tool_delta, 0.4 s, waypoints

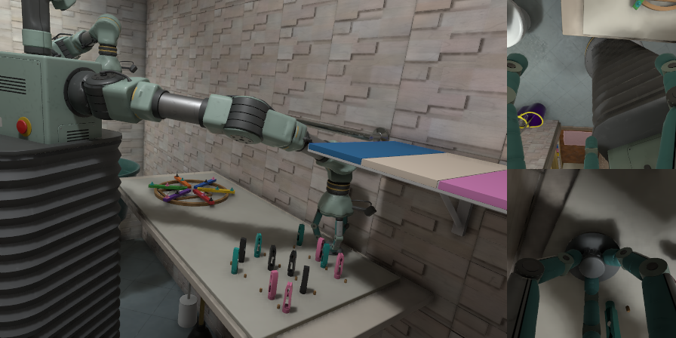R 256 407 861, 4 100 3, -82 5 -57, 28, tips 0 -21 147, 20 12 147, -19 11 148. L -509 113 1235, 0 100 0, 93 0 -36, 142, tips 0 82 147, 71 -41 147, -71 -41 147. Base. Camera 1279, 3 25 97, 99 -10 0

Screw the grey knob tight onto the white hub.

R500500485522500500482t500516492i482489490m519489488 L500500500500500500500 B500500500
